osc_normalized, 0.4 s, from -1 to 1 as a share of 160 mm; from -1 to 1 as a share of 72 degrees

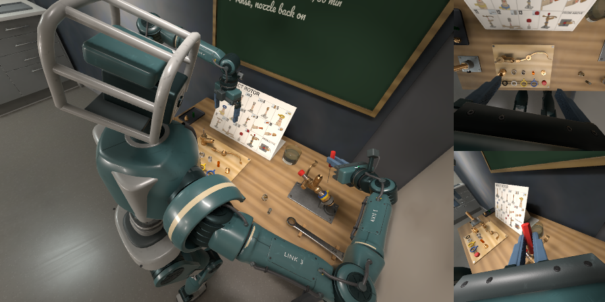R 576 -266 283, 39 82 -41, 90 -43 0, 15. L 407 160 302, -1 0 -100, 4 -100 0, 110. Base. Camera -73 -396 850, 46 50 -73, 78 -62 7

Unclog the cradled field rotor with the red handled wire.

[0.005, 0.008, 0.013, 0.203, -0.092, 0.007, 0.99, 0.000, 0.000, 0.000, 0.000, 0.000, 0.000, -1.00, 0.000, 0.000, 0.000]
